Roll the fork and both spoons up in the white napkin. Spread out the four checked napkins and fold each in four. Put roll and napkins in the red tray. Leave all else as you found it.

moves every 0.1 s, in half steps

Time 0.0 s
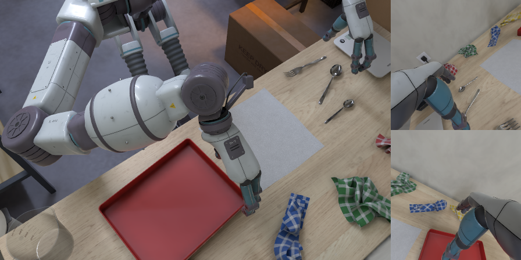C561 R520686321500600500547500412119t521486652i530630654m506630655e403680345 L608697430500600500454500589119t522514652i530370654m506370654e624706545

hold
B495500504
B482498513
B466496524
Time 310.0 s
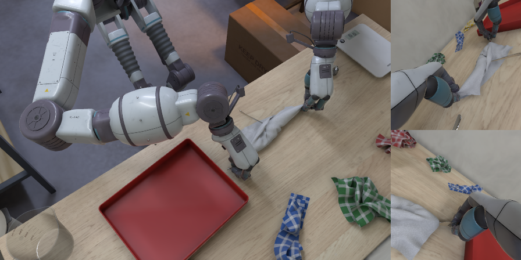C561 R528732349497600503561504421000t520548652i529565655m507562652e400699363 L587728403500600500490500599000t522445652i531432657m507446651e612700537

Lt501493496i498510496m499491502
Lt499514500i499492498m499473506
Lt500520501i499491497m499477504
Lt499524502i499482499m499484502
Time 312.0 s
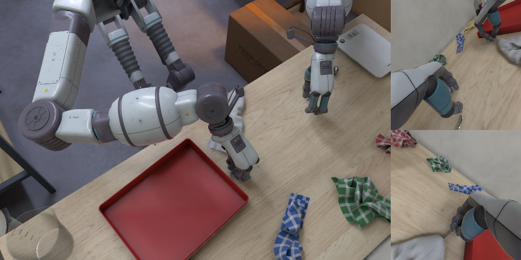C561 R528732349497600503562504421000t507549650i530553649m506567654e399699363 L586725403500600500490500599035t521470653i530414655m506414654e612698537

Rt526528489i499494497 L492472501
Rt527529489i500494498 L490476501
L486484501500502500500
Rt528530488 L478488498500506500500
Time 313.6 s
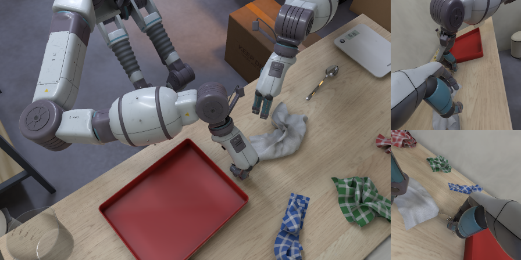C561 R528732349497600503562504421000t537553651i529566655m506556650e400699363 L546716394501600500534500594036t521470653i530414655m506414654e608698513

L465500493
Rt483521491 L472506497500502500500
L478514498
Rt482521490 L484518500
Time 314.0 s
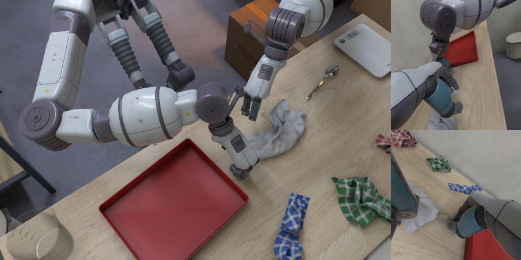C561 R528732349497600503562504421000t536553652i528566655m507556650e400699363 L539717393500600500537500593036t521470653i530414655m506414654e607699509

L488518499
Rt481521490 L492514499
hold
Rt480522489m500499499
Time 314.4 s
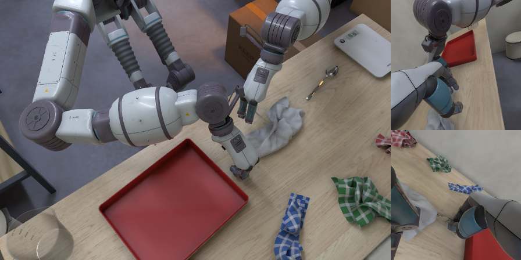C561 R528732349497600503562504421000t532551652i528567655m507556650e400699363 L537720393500600500537500593036t521470653i530414655m506414654e607700508

hold
Rt491524489i500474487m500494496
Rt498525490i500477489m501489494
Rt504526490i500483491m502486492
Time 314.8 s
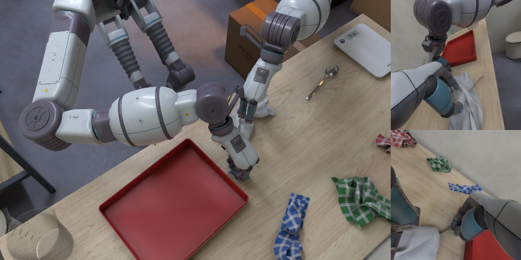C561 R528732349497600503562504421000t512548652i529558652m505565654e399699363 L537720393500600500537500593036t521470653i530414655m506414654e607700508

Rt507527490i500487494m502484491
hold
Rt510528489i502486492m501484490
hold
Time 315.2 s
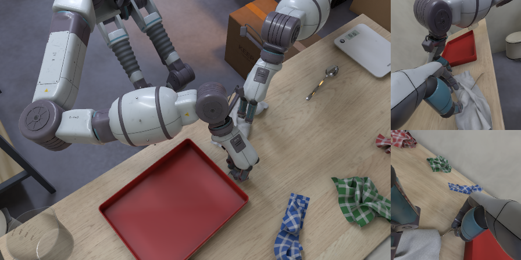C561 R528732349497600503562504421000t511547652i527558652m505565654e399699363 L537720393500600500537500593036t521470653i530414655m506414654e607700508

hold
Rt511529489i500490495m496482489
Rt512529489i500492496
Rt513529489i501490495m497481488
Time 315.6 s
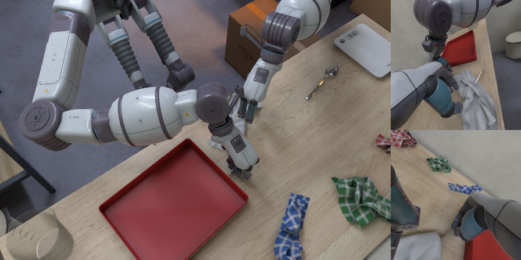C561 R528732349497600503562504421000t511547652i527557651m508565653e399699363 L537720393500600500537500593036t521470653i530414655m506414654e607700508

hold
Rt514529489i500492496m500482489
Rt514529489i497496499
hold
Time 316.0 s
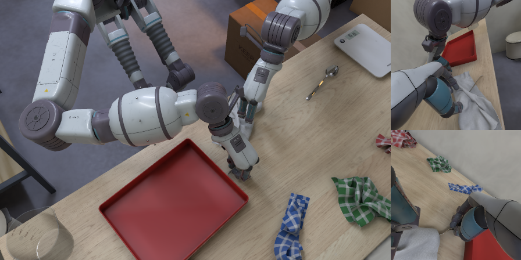C561 R528732349497600503562504421000t513547652i532557651m506564653e399699363 L537720393500600500537500593036t521470653i530414655m506414654e607700508

Rt515529489i498493497
Ri499489494m500482489
hold
Rt515529488m500482488
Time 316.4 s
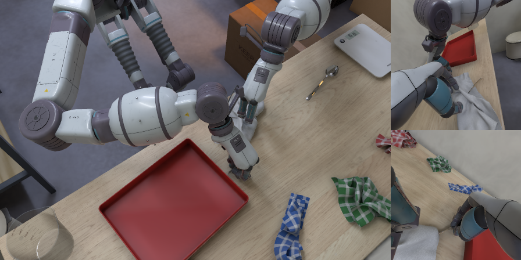C561 R528732349497600503562504421000t514547652i530560653m507564653e399699363 L537720393500600500537500593036t521470653i530414655m506414654e607700508

hold
hold
hold
hold
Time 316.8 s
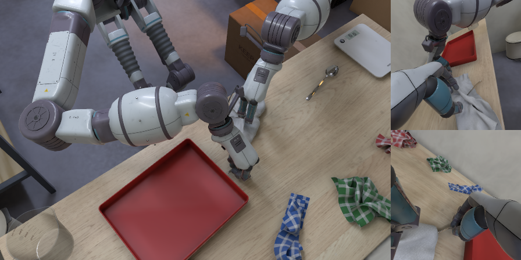C561 R528732349497600503562504421000t517547653i530560653m507563652e399699363 L537720393500600500537500593036t521470653i530414655m506414654e607700508

Rt514530488m501482489
hold
hold
Ri499486494m502488492
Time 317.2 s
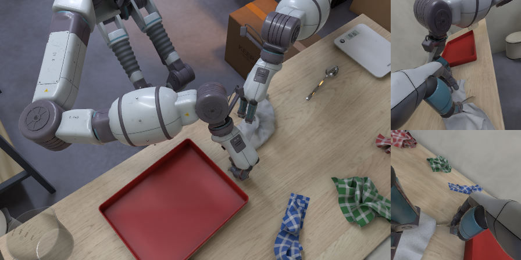C561 R528732349497600503562504422000t525546653i530563654m506557649e399699363 L537720393500600500537500593036t521470653i530414655m506414654e607700508

hold
Rt504530487i499484493m502492494
hold
hold
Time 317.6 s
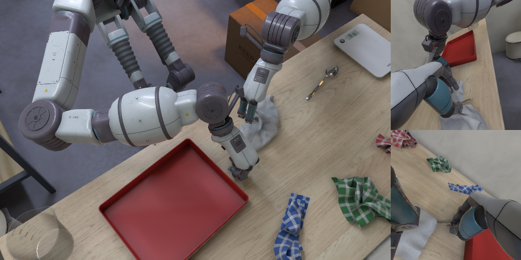C561 R528732349497600503562504422000t525546653i530563654m505557649e399699363 L537720393500600500537500593036t521470653i530414655m506414654e607700508

Rt503530488m502493496
hold
hold
Rt502530488m502492495
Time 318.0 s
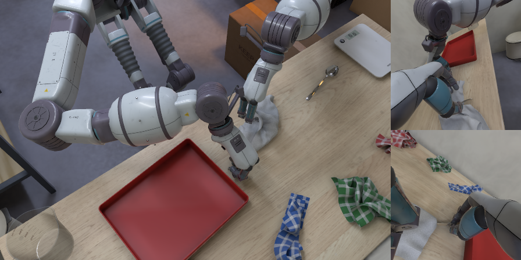C561 R528732349497600503562504421000t525546653i530564654m505557649e399699363 L537720393500600500537500593036t521470653i530414655m506414654e607700508

hold
Rt501530487m501490493
Ri499484493m498487491
hold
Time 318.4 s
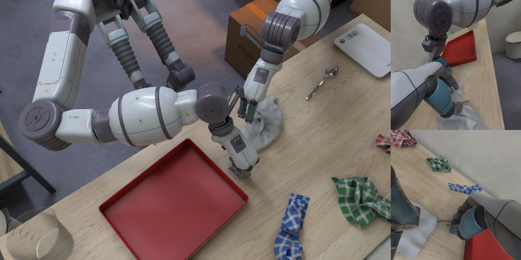C561 R528732349497600503562504421000t526546654i531564654m507557649e399699363 L537720393500600500537500593036t521470653i530414655m506414654e607700508

Rt499530488m500489493
hold
Rt498530487i497485493m501490493
Rm501491494
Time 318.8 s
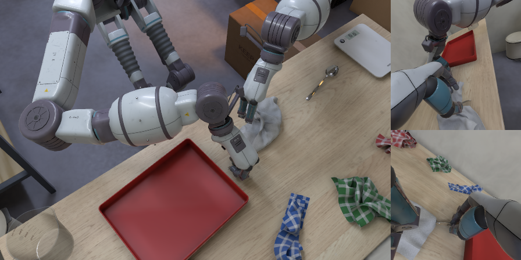C561 R528732349497600503562504421000t526546654i532564654m506557649e399699363 L537720393500600500537500593036t521470653i530414655m506414654e607700508

hold
Ri499483492
hold
Rt497529487i498484493
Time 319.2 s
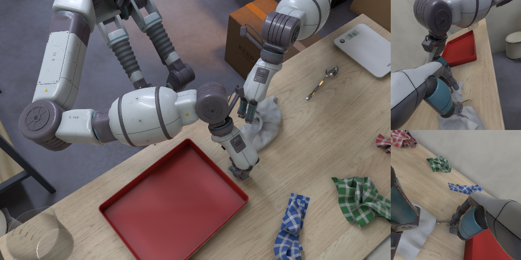C561 R528732349497600503562504421000t526546654i534563654m506557649e399699363 L537720393500600500537500593036t521470653i530414655m506414654e607700508

Ri495488495
hold
Ri497486494
Rt497529488i498483492
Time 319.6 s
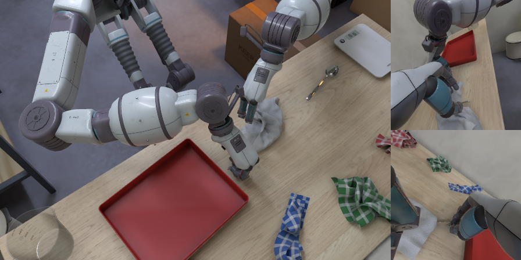C561 R528732349497600503562504421000t525547653i531565655m506557649e399699363 L537720393500600500537500593036t521470653i530414655m506414654e607700508

hold
hold
Rt497529488i500482492
hold
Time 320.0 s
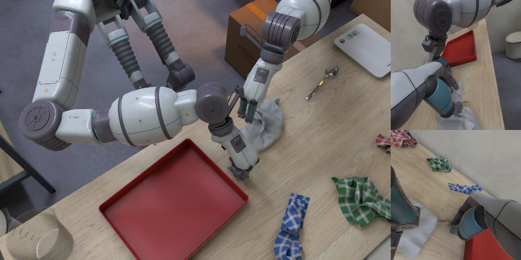C561 R528732349497600503562504421000t524547653i528564654m506557649e399699363 L537720393500600500537500593036t521470653i530414655m506414654e607700508

hold
Rt496529487i501481491
hold
Ri498484493
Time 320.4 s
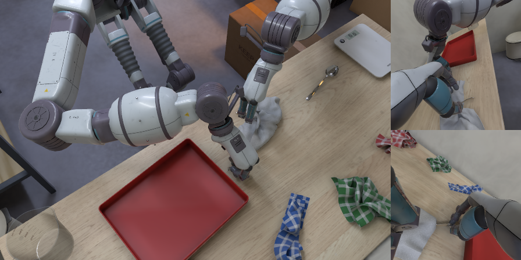C561 R528732349497600503562504421000t524545654i538561653m506558649e399699363 L537720393500600500537500593036t521470653i530414655m506414654e607700508

Ri492496498
Rt498531487i493494498
Ri497488495
Ri498484493
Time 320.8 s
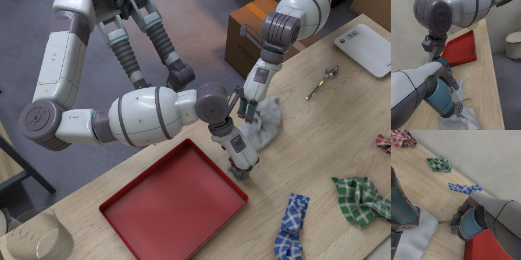C561 R528732349497600503562504421000t522547653i530565655m506559649e399699363 L537720393500600500537500593036t521470653i530414655m506414654e607700508

hold
hold
Ri499483493
hold
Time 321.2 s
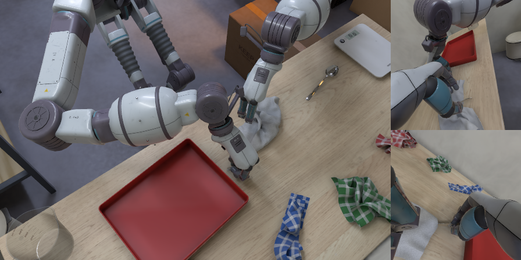C561 R528732349497600503562504421000t522547653i529564654m506559649e399699363 L537720393500600500537500593036t521470653i530414655m506414654e607700508

hold
Rt498529488i501482492m501488493
hold
Ri503481491
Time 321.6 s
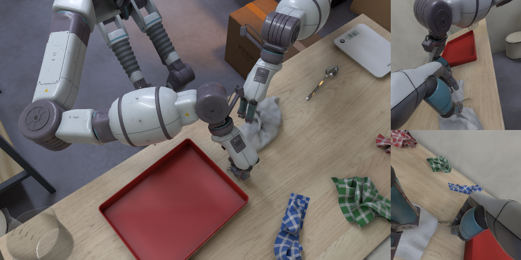C561 R528732349497600503562504421000t521546653i525563654m507559650e399699363 L537720393500600500537500593036t521470653i530414655m506414654e607700508

hold
hold
hold
hold
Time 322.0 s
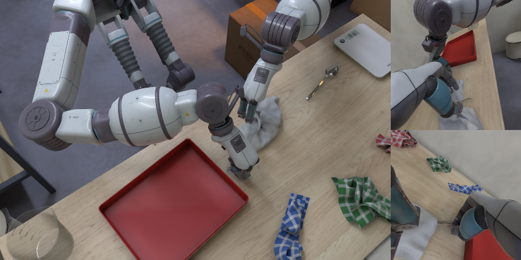C561 R528732349497600503562504421000t521546653i525563654m507559650e399699363 L537720393500600500537500593036t521470653i530414655m506414654e607700508

hold
Rt498531487m500488492
hold
hold
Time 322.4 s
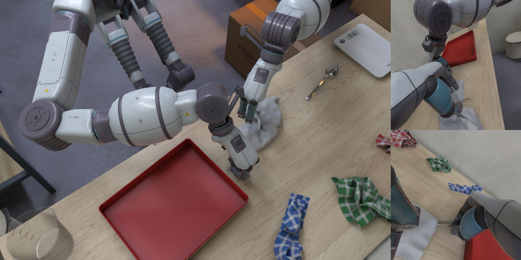C561 R528732349497600503562504421000t521546653i525563654m506559649e399699363 L537720393500600500537500593036t521470653i530414655m506414654e607700508

hold
hold
hold
hold
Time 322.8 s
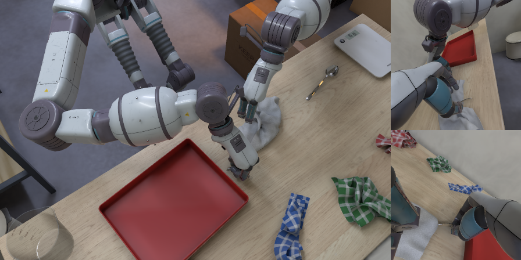C561 R528732349497600503562504421000t521546653i525563654m506558649e399699363 L537720393500600500537500593036t521470653i530414655m506414654e607700508

L502514500t500502500i500499500m500499500
L502526500t500505500i500496500m500496500
L502534500t500508500i500492500m500492500
L502530498
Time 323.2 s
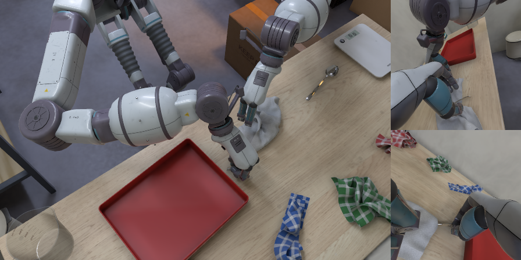C561 R528732349497600503562504421000t521546653i525563654m506558649e399699363 L538724393500600500537500593044t521474653i530409655m506410654e607703509

L502518500e501502506
L502506500i500499500
hold
hold
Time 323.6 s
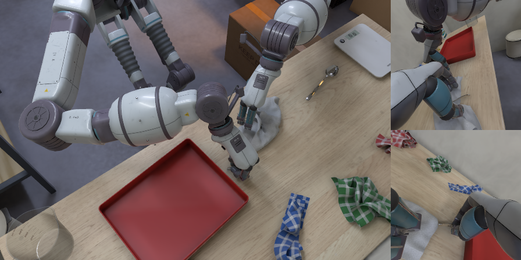C561 R528732349497600503562504421000t521546653i525563654m506558649e399699363 L538726393500600500537500593052t521478653i530406655m506406654e607703510

Rt497530487i503481491m501489493
hold
Ri501483493 L500502500
Ri497491496m501488492 L500506500
